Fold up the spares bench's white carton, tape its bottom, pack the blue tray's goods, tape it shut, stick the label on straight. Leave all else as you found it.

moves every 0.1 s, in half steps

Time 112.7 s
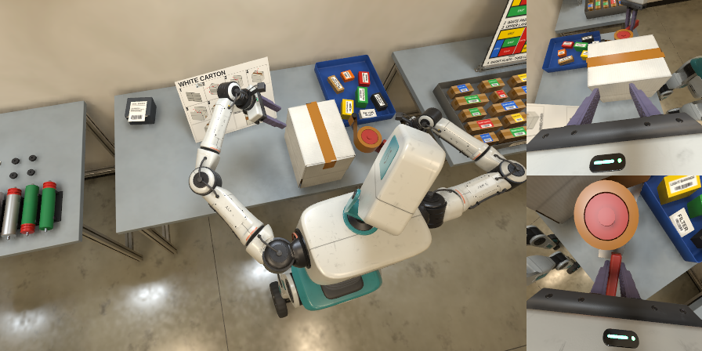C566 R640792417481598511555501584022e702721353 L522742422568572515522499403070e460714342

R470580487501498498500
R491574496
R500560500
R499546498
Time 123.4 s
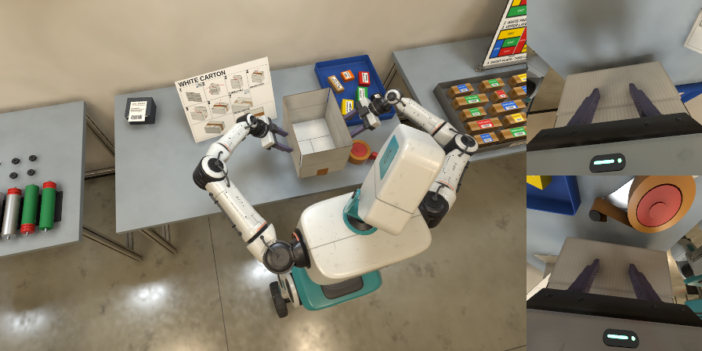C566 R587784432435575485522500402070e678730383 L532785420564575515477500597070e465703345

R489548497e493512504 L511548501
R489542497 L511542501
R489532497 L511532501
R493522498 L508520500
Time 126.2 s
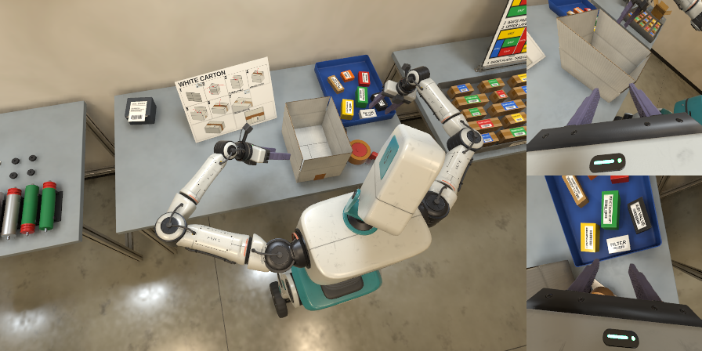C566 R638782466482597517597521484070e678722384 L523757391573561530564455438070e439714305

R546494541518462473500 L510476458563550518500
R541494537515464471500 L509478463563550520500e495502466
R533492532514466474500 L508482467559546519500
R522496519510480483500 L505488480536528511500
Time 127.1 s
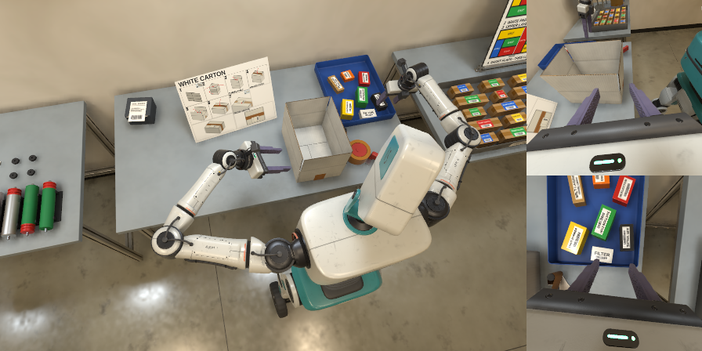C566 R647781474497597526599500513070e675721386 L525753383576558531538500407070e438716296

R500500500 B508500504
B523500510
B539501517
B549501521
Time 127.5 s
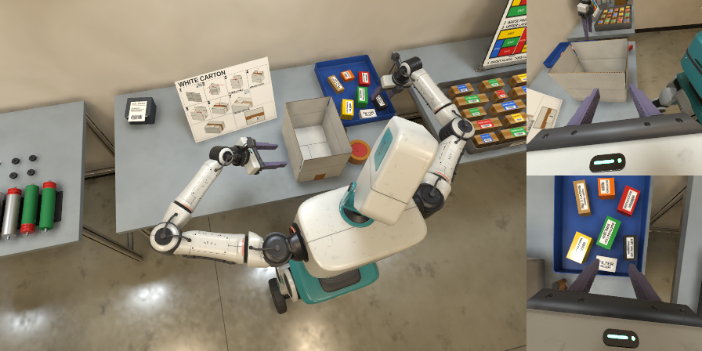C566 R639780484496596526599500515070e670721398 L520752389575558533541500409070e435716300

R497502503 B552501523
B549501522
L499498498 B540501518
B526500511
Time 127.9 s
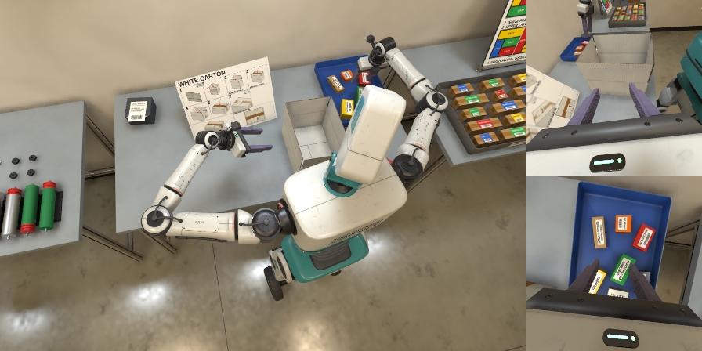C566 R619781509495597525598500522070e655721424 L506753406573558538546499411070e428716311

R503498497 L503498497 B510500505
hold
L503498495
hold
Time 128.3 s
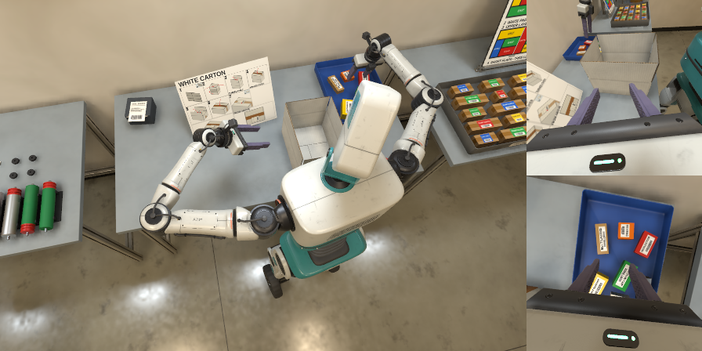C566 R617780511494597525597500523070e654721427 L505752407572558538547500412070e427716313

hold
hold
hold
R493512473492512500515
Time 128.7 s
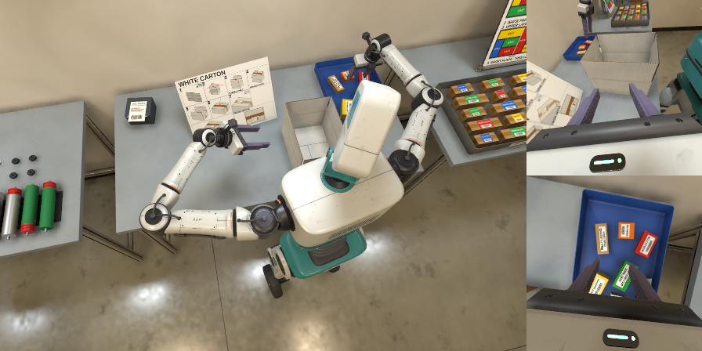C566 R617781511494597525597500523070e654721427 L504753408572558538547500412070e427716312

R485526444482522501500 L500500500500502500500
R484532424479526499500
R484534415477528500500
R481538420475532498500 L501500498500502500500
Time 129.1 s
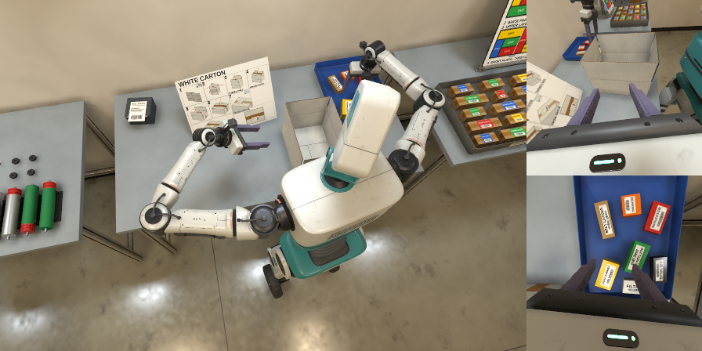C566 R613787496498599512600502503085e656722425 L504752408572558538546500411070e427716313

R480542431474532497500 L500500500
R485548460483518498500
R496548486494506500500 L500500500500502500500
R501530498
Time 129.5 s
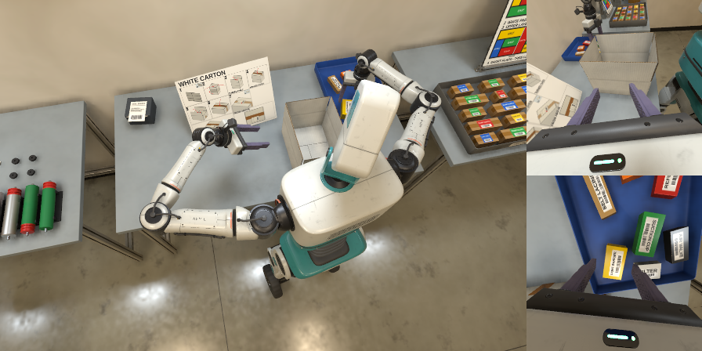C566 R610797486500600500599500488085e654726426 L504753408573558537545500411070e427716313

R500510500
hold
hold
R500506494
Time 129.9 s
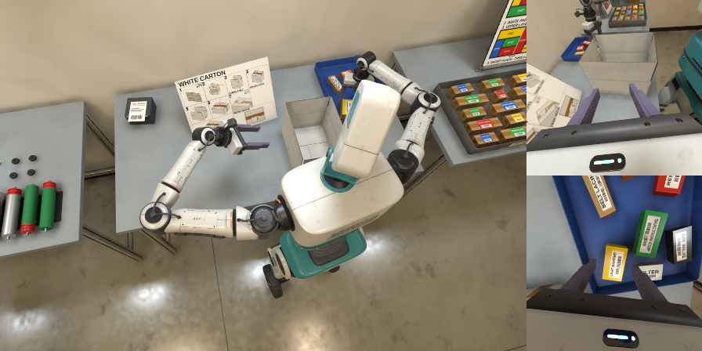C566 R610799486500600500599500488085e654726426 L505752408573558536545500411070e427716313

R501518487
R501540489
R501556496
R500550500
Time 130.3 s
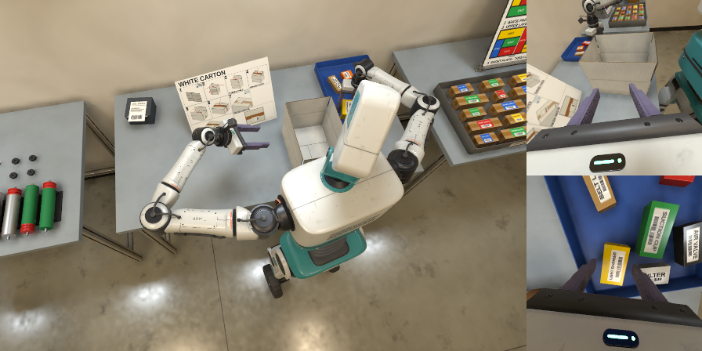C566 R610808484500600500599500488085e655729425 L505752408573558537545500411070e427716313

R500532500
R500516500
hold
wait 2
R502498499500500500460
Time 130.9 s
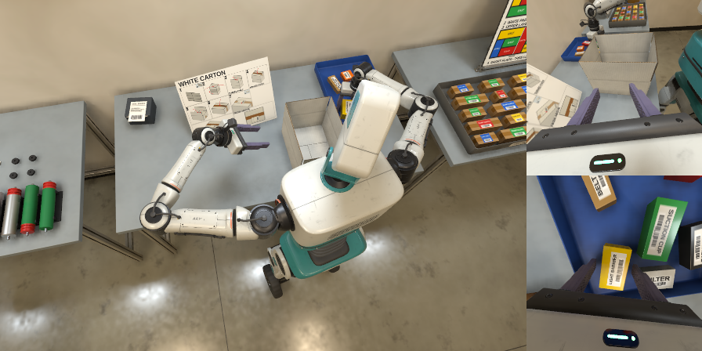C566 R610811484500600500599500488085e654731425 L504752408573558537545500411070e427716313

R500498500500500500460
R500500500500500500460
hold
R500500500500500500460
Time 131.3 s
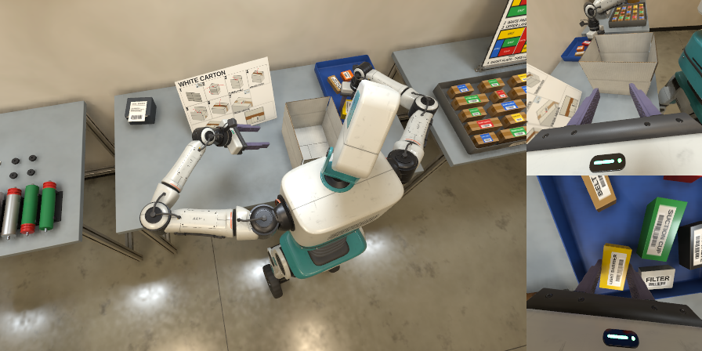C566 R610811484500600500599500488054e655731425 L504752408573558537545500411070e427716313

R500500500500500500490
R500500500500500500490
R500500500500500500490
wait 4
R500474500
R503444497500496500500
R516420483502474501500
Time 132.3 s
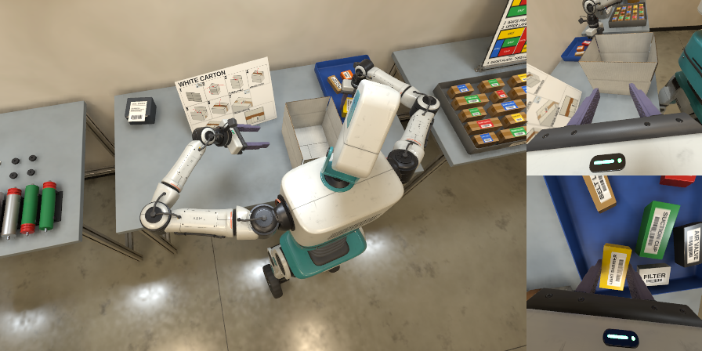C566 R611805484500600500599500489054e656729425 L505752408573558537545500411070e427716313

R531406467505448503500
R528394451505428505500
R513388439505412503500
R490388432506406500500
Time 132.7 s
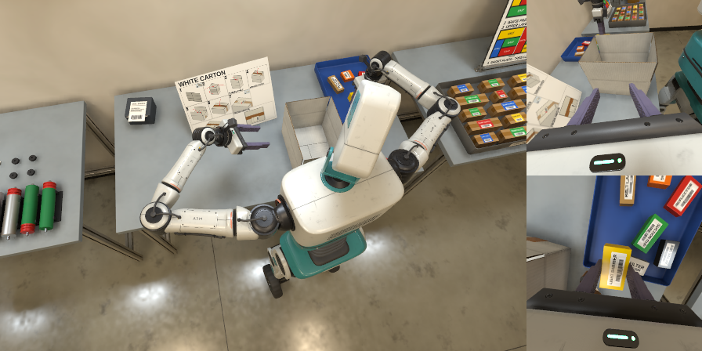C566 R615783474497600505592501540054e668722416 L505752408573558536545500411070e427716313

R471390429508406498500e521470478
R454396427508406498500e503470495
R439402427505406497500e487472512
R427414428505404495500
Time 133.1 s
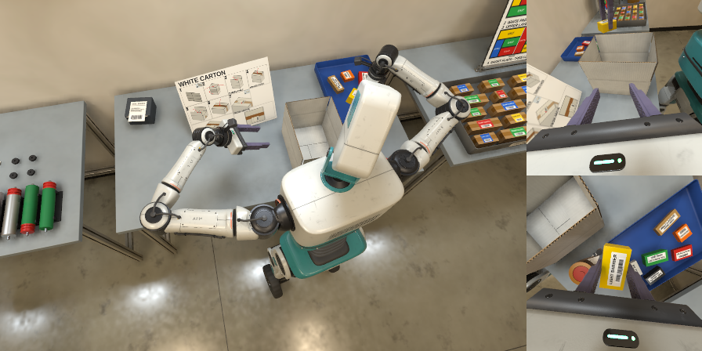C566 R606760459494599508543495590054e670715414 L505753408573558536545500411070e427716313

R416424433507402494500
R409440437504402493500
R406454442504402491500e433462545
R406472451504402491500e436446533
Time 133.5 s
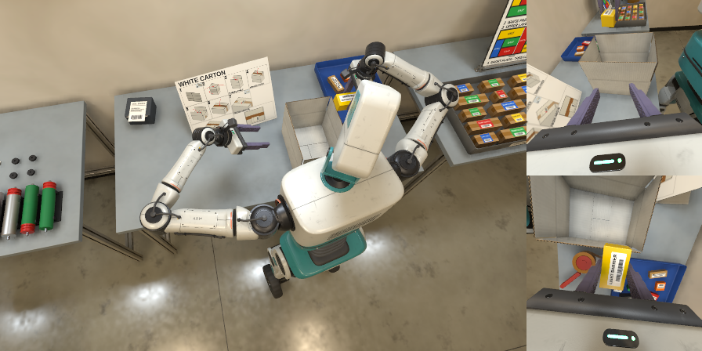C566 R587746445494599508470490595054e658709423 L505752408573558536545500411070e427716313

R410490458502404493500e434460530
R415514469500404494500e430484531
R420536480500404492500
R429558490500404492500
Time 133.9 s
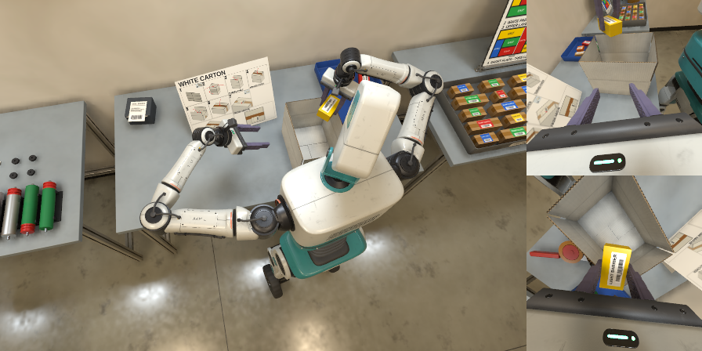C566 R568748438496600505413494549054e642704430 L505752408573558537545500411070e427716313

R438578500498406494500
R451602511497416495500
R464618522497430495500
R477624529497458497500e477552508
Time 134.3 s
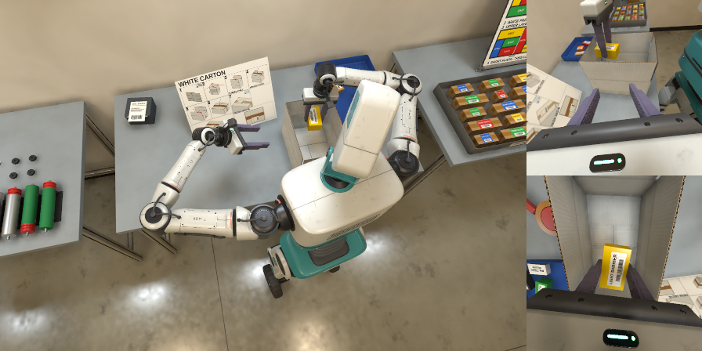C566 R557770440499600501401499487054e631715435 L505752408573558537545500411070e427716313

R487622530499484498500
R495616520500496500500
R500606506
R502590501e503550495
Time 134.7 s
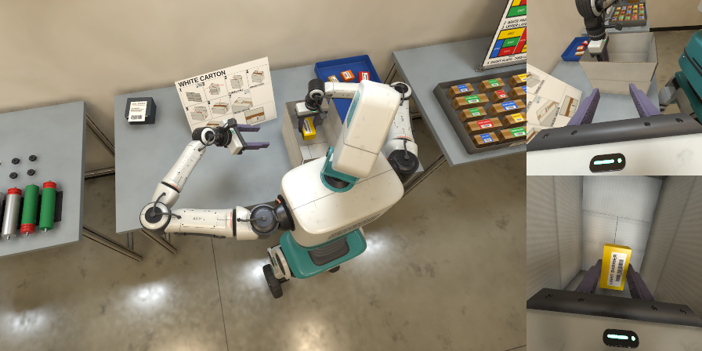C566 R555796444500600499402500479054e629726435 L504752408573558537545500411070e427716313

R502574501
R502556499
R500540500
R500522500
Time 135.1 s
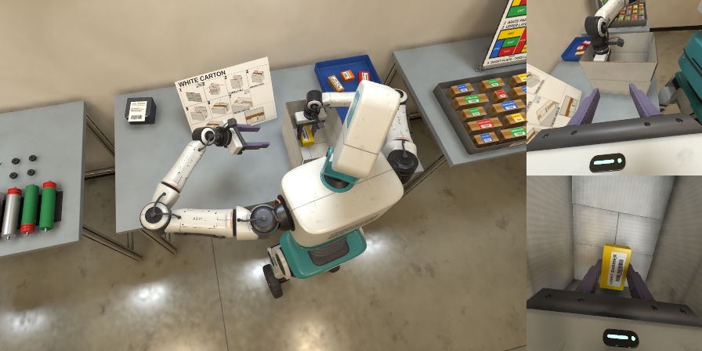C566 R555809444500600500402500480054e629733434 L504752408573558537545500411070e427717313

hold
hold
R500500500500500500522
hold
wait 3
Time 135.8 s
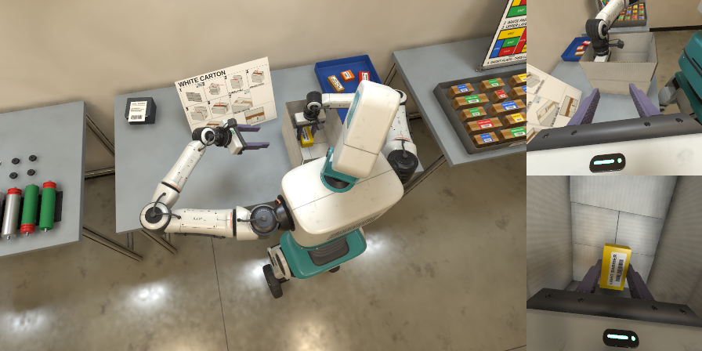C566 R555810444500600500402500480059e629733434 L505752408573558537545500411070e427717313

hold
hold
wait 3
R500494500
R500464500
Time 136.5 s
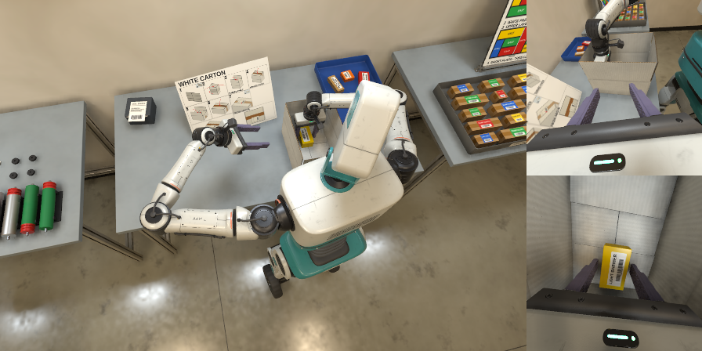C566 R555810444500600500402500479076e629733434 L505752408573558537545500411070e427717313

R500430500
R500406500
R500394500500502500500
R498386501502514501500
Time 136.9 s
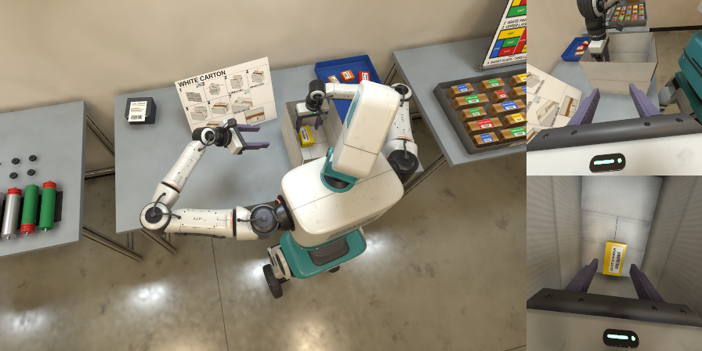C566 R555790444499600500402499480076e630725435 L505752408573558537545500411070e427717313

R499380504503528505500
R509378510503554510500
R525380516501578512500
R544392526499588513500
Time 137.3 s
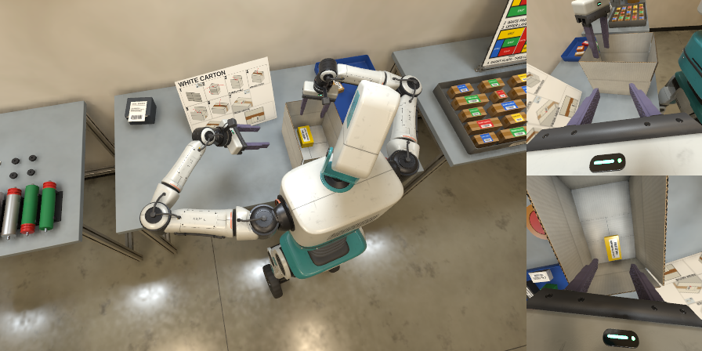C566 R557763446493600504402493520076e634714434 L504752408573557537545500411070e427717313

R563412533497592513500e560462478
R582436542493594514500
R593458548491594513500
R605482551488594509500
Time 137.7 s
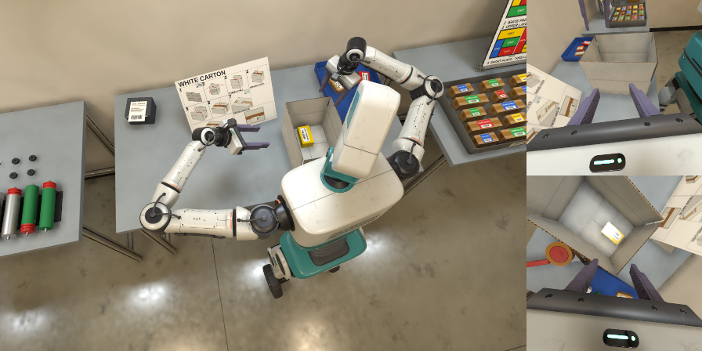C566 R574748455487599507440486579076e650709428 L505752408573557537545500411070e427717313

R613500553486592508500
R616518554483592505500
R615534552482590501500
R612550547481590497500
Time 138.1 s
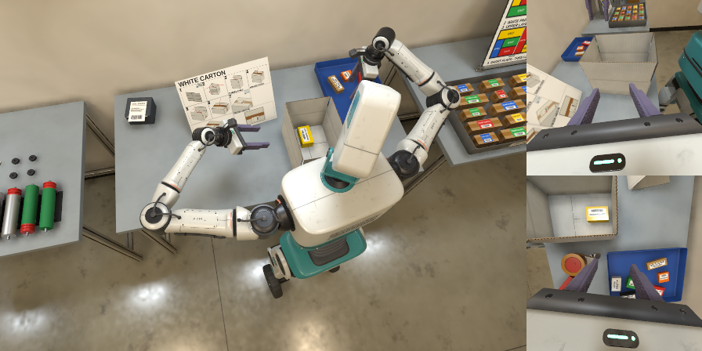C566 R600751466487599504507497600076e663712420 L505752408573557537545500411070e427717313

R609562543480590495500
R603572539481588491500e522512482
R596582532480588487500
R581590526481590482500
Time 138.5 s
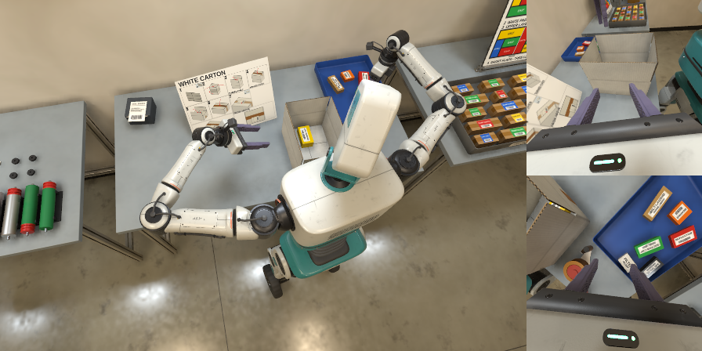C566 R623767475492600494570510571076e668716417 L505752408573557537545500411070e427716313

R569596519482588480500
R551598511486578479500
R536596503489566480500
R518586499494538485500
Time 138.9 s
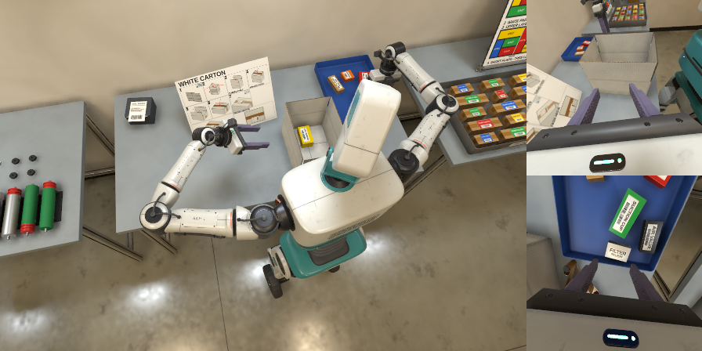C566 R635788477500599484598503517076e665721419 L505752408573558537545500411070e427716313

R506570498498512494500
R500538500
R500510500
hold
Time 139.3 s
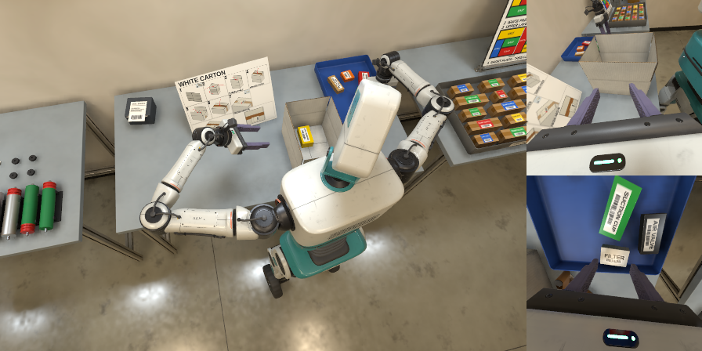C566 R636798477502598483599500512076e664724420 L505752408573558537545500411070e427716313

hold
R500508500500500500529
R500514500
R500510500
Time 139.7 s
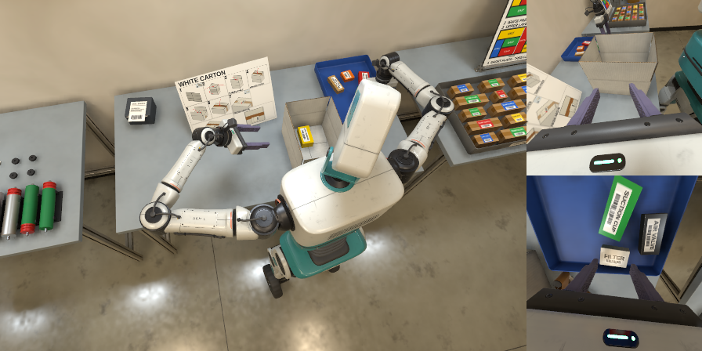C566 R636800477502598483599500512076e664725420 L505752408573558537545500411070e427716313

R500508500
R500536500
R500566500
R500560500
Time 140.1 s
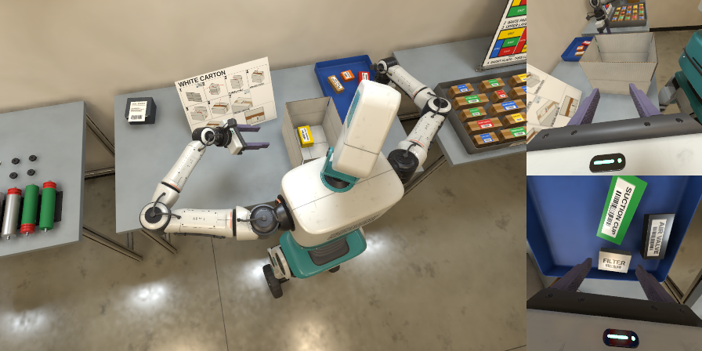C566 R636807477502598483599500512105e663727420 L504752408573558537545500411070e427716313

R500536500
R500516500
hold
hold
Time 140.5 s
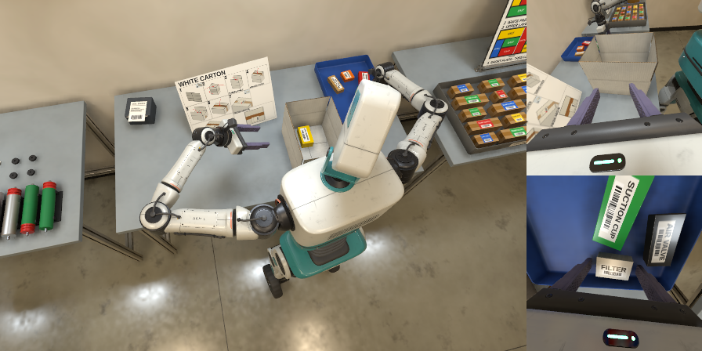C566 R636813477502598483599500512105e662729421 L505752408573558537545500411070e427716313

hold
R500498500500498500460
R500500500500498500460
R500500500500500500460
hold
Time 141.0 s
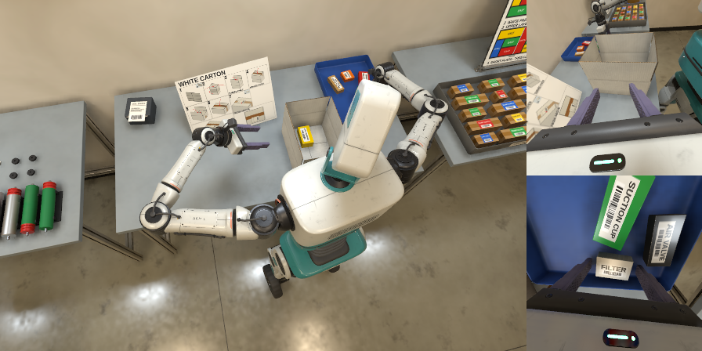C566 R636812477502598483599500513102e662729421 L505752408573558537545500411070e427716313

R500500500500500500460
R500500500500500500460
R500500500500500500490
R500500500500500500490
R500500500500500500490
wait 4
R500476500
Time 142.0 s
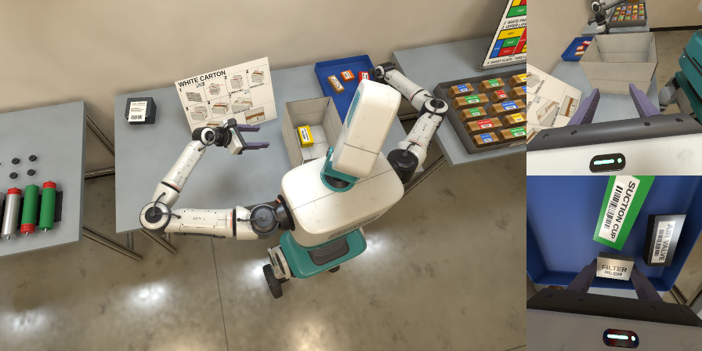C566 R636812477502598483599500512074e662729421 L504752408573558537545500411070e427716313

R494452502e506476498
R470432504502496508500
R441422505502492516500
R419412505503488520500
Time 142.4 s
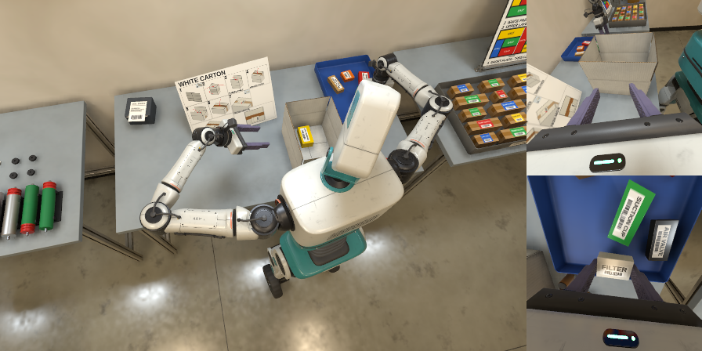C566 R629799478497599484599506516074e663724421 L505752408573558537545500411070e427716313

R404408503504486524500
R400404496505488526500
R402402489506486523500
R404402482508476523500
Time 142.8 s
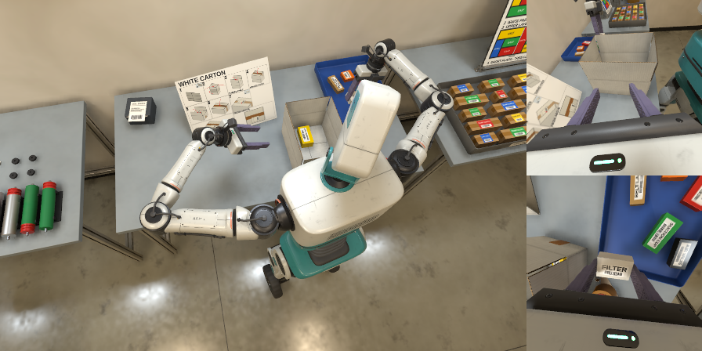C566 R611780478483598487595520525074e661720422 L504752408573558537545500411070e427716313

R406402475512464522500
R409402468516452521500
R411406460519444518500
R414412448522440513500e476468512
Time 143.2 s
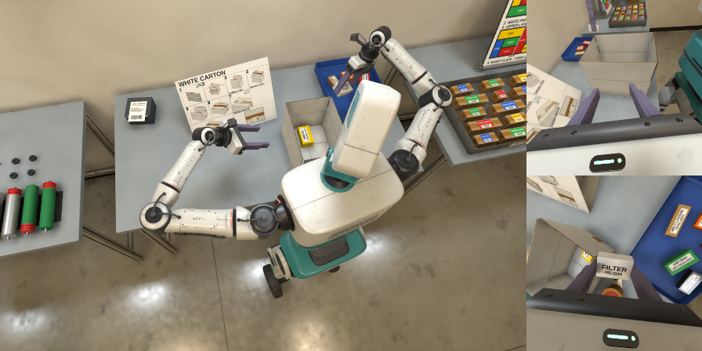C566 R587756470470595491575529560074e657715425 L505752408573558537545500411070e427716313

R417420435525436508500
R426442416529432499500
R437470403528430488500
R460514397523432477500
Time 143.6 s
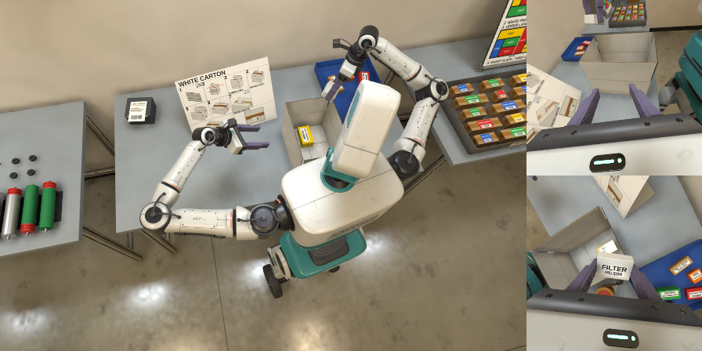C566 R571743452475597497534511593074e651709428 L505752408573558536545500411070e427716313

R484556394519440470500
R506588405512450468500
R520604418506460469500
R527612429501468473500e478528510
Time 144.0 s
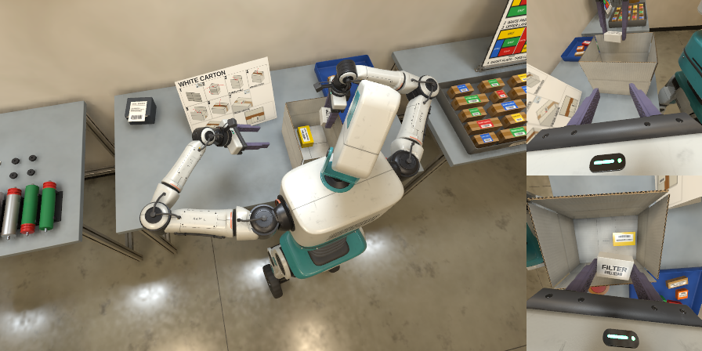C566 R571760431499600503496497600074e644711431 L504752408573558536545500411070e427716313

R531614436500472475500e482530509
R533614446498480478500e482542509
R529612455497490482500
R518610474499496490500
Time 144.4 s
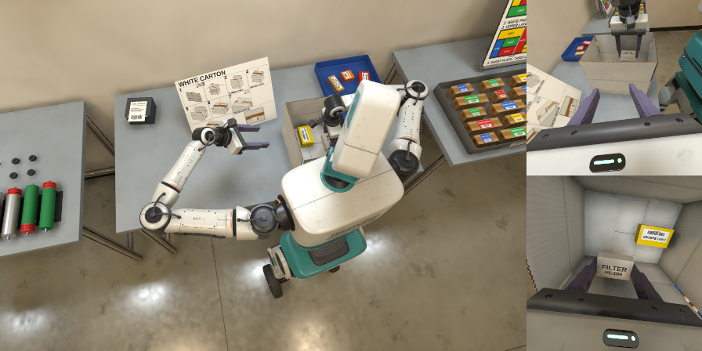C566 R577786419516599503480500598074e640720433 L505752408573558537545500411070e427716313

R506602492
R502588499
R500572500
R498556501
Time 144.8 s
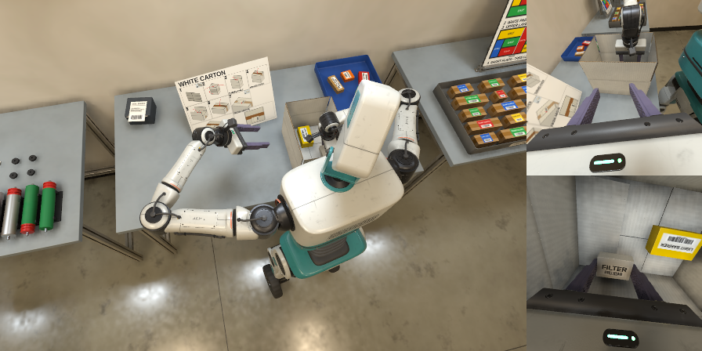C566 R578806418517598504479500598074e639730432 L505752408573558537545500411070e427716313

R500542500
R500522500
hold
hold
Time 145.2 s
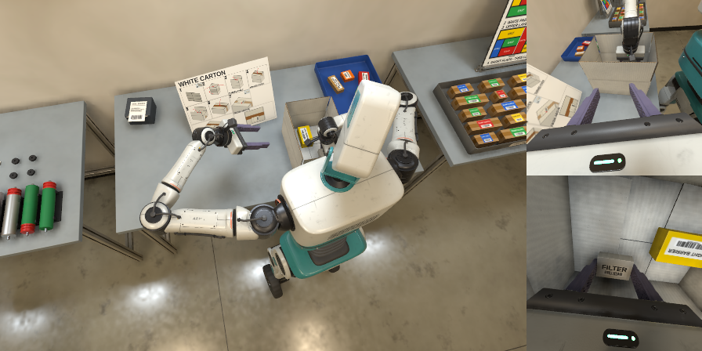C566 R578812418517598504479500598074e639733432 L504752408573558537545500411070e427716313

hold
hold
R500500500500500500517
hold
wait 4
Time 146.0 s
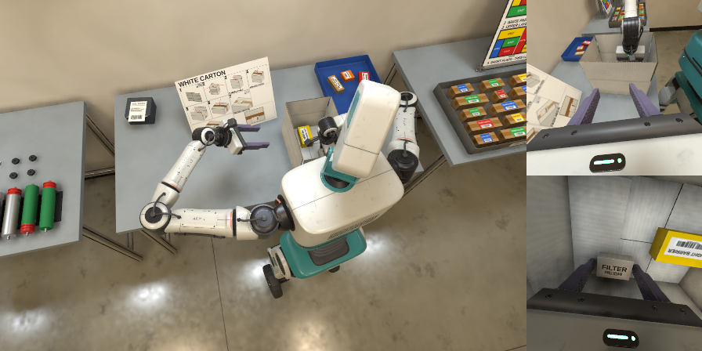C566 R578812418517598504479500598091e639733432 L505752408573558537545500411070e427716313

hold
hold
R500480500
R500446500
R500418500e502454506
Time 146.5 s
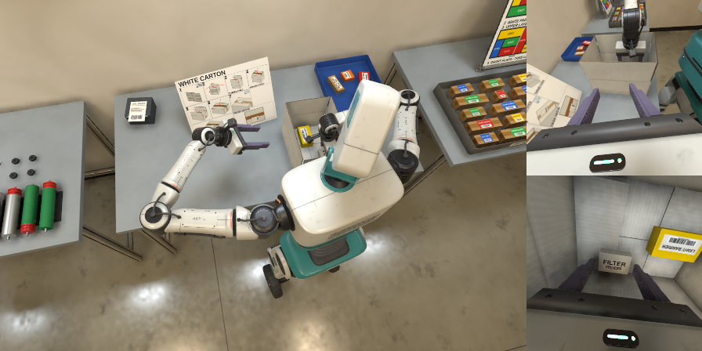C566 R578804418517599504479500598091e639731432 L505752408573558537545500411070e427716313

R500400500
R489394507
R469396516502500499500e468438511 Le500502500
R454398531506498498500e453420510
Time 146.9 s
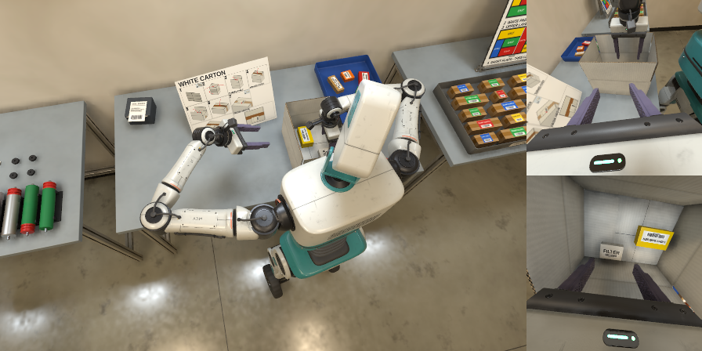C566 R574780421516598506479498598091e637718434 L505752408573558537545500411070e427717313

R450394546508498500500e455406502
R464394559510496499500e475402490
R490396573511494501500e500406477
R520406582511494501500e530430471
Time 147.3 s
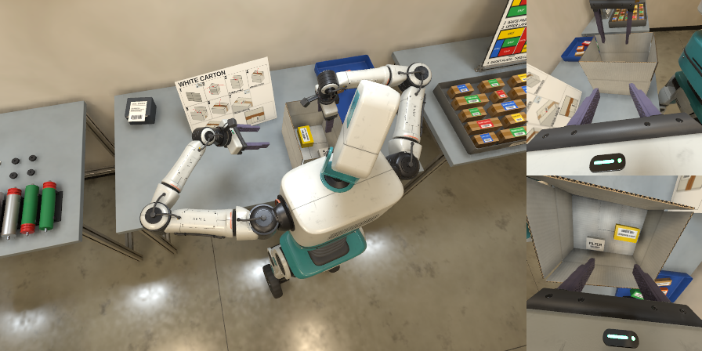C566 R568760433516598513476492597091e632697432 L504752408573558537545500411070e427717313

R550422588510494499500e554454469
R576444590508494500500e570474467
R591462585506494500500e577498469
R600480581504494499500e576520474
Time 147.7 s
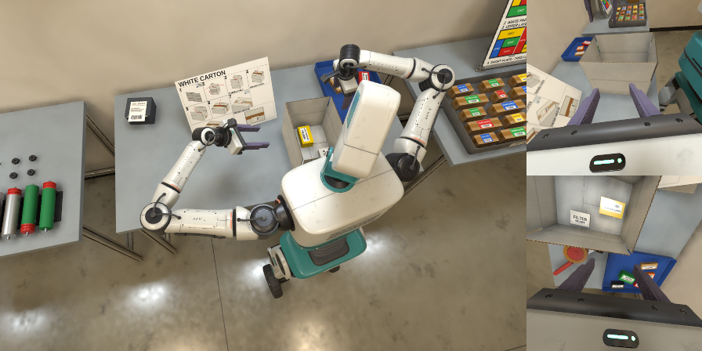C566 R586746454514597519471486595091e646691425 L505752408573557537545500411070e427717313

R606496577e571528473
R609508574501496498500
R612518570499496498500
R611530566
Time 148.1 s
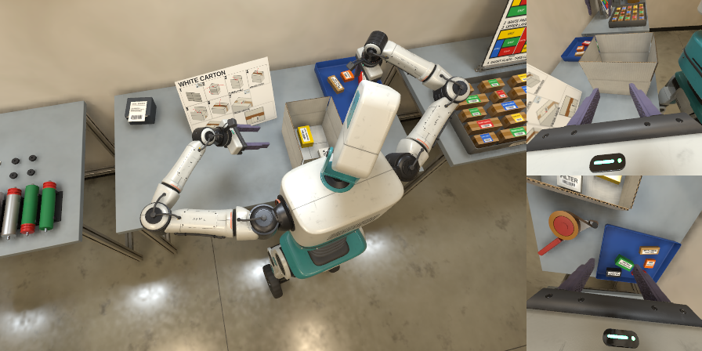C566 R610748470514597519469487594091e661698419 L504752408573557537545500411070e427717313

R608540564497498497500
R604550563497498497500
R601560560495498497500
R596570557495500497500e512518493
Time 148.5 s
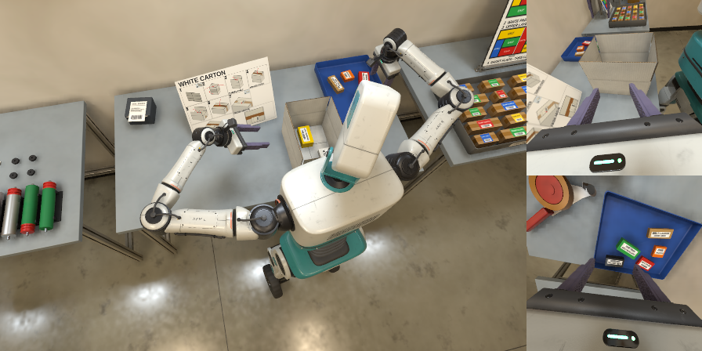C566 R633760483515598515467491594091e668706415 L504752408573558537545500411070e427717313

R589578555495502497500e504522501
R578588552493502498500
R569602548491502498500
R553604542493502498500
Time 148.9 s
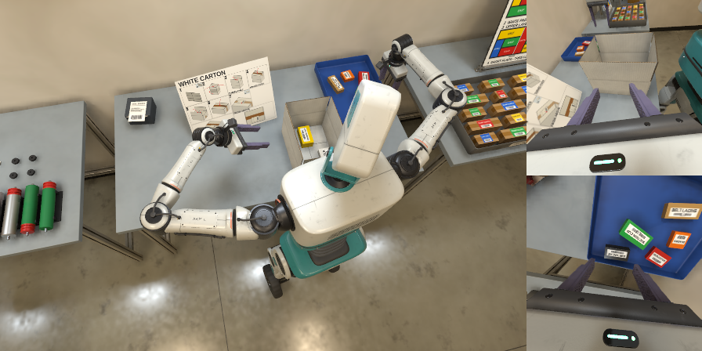C566 R650780494516598508469498595091e666711418 L505753408573558537545500411070e427717313

R533598532495502497500
R516584521498500499500
R505568509
R497546503
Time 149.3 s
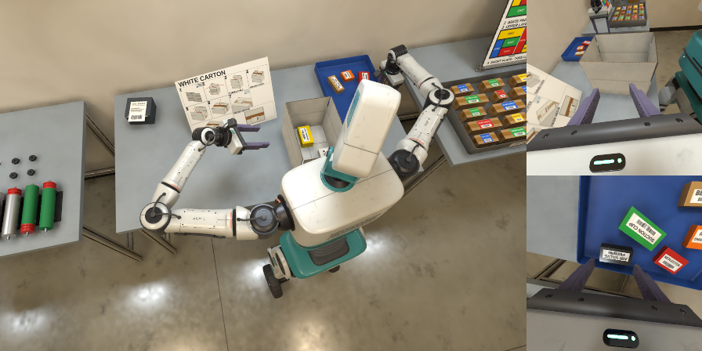C566 R654796497517598505469500595091e661717422 L505752408573558537545500411070e427717313

R496522501
R498506501500500500500
R500500500
hold
hold
